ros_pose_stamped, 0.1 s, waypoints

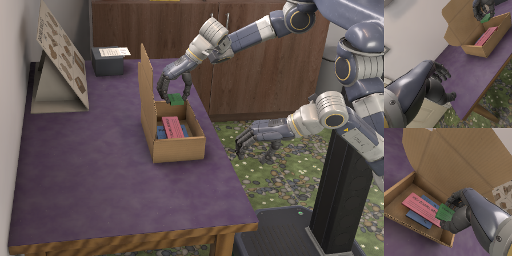R 531 -40 130, 0 0 -100, 100 5 0, 37, tips 14 19 124, 22 71 125, 4 71 125, -12 71 122, -28 67 109. L 399 333 155, 24 -11 -97, -88 41 -26, 40, tips 15 -19 124, 21 -74 125, 4 -75 125, -13 -75 122, -27 -77 109. Base. Camera 834 1360 876, -22 -83 -51, -97 21 7
right_pose: {position: {x: 0.5311, y: -0.0395, z: 0.1303}, orientation: {x: -0.689, y: -0.725, z: 0.001, w: 0.001}}
right_gripper: {position: 0.0371}
right_thumb: {thumb_x: 0.0142, thumb_y: 0.0185, thumb_z: 0.1244}
right_index: {index_x: 0.0217, index_y: 0.0705, index_z: 0.1250}
right_middle: {middle_x: 0.0044, middle_y: 0.0707, middle_z: 0.1250}
right_ring: {ring_x: -0.0125, ring_y: 0.0708, ring_z: 0.1216}
right_little: {little_x: -0.0279, little_y: 0.0671, little_z: 0.1093}
left_pose: {position: {x: 0.3987, y: 0.3328, z: 0.1546}, orientation: {x: -0.533, y: 0.835, z: -0.112, w: 0.070}}
left_gripper: {position: 0.0401}
left_thumb: {thumb_x: 0.0148, thumb_y: -0.0194, thumb_z: 0.1244}
left_index: {index_x: 0.0212, index_y: -0.0744, index_z: 0.1253}
left_middle: {middle_x: 0.0040, middle_y: -0.0746, middle_z: 0.1251}
left_ring: {ring_x: -0.0126, ring_y: -0.0748, ring_z: 0.1219}
left_little: {little_x: -0.0271, little_y: -0.0770, little_z: 0.1091}
base: {forward: 0.0000, left: 0.0000, turn_left: 0.000}

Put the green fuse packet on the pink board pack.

right_pose: {position: {x: 0.5396, y: 0.0068, z: 0.0912}, orientation: {x: -0.673, y: -0.739, z: -0.002, w: -0.002}}
right_gripper: {position: 0.0228}
right_thumb: {thumb_x: 0.0151, thumb_y: 0.0345, thumb_z: 0.1214}
right_index: {index_x: 0.0207, index_y: 0.0631, index_z: 0.1235}
right_middle: {middle_x: 0.0042, middle_y: 0.0655, middle_z: 0.1236}
right_ring: {ring_x: -0.0123, ring_y: 0.0686, ring_z: 0.1210}
right_little: {little_x: -0.0270, little_y: 0.0675, little_z: 0.1093}
left_pose: {position: {x: 0.3986, y: 0.3327, z: 0.1549}, orientation: {x: -0.529, y: 0.838, z: -0.112, w: 0.069}}
left_gripper: {position: 0.0413}
left_thumb: {thumb_x: 0.0150, thumb_y: -0.0197, thumb_z: 0.1244}
left_index: {index_x: 0.0212, index_y: -0.0740, index_z: 0.1252}
left_middle: {middle_x: 0.0039, middle_y: -0.0746, middle_z: 0.1252}
left_ring: {ring_x: -0.0126, ring_y: -0.0746, ring_z: 0.1218}
left_little: {little_x: -0.0272, little_y: -0.0768, little_z: 0.1091}
base: {forward: -0.0001, left: 0.0001, turn_left: 0.000}
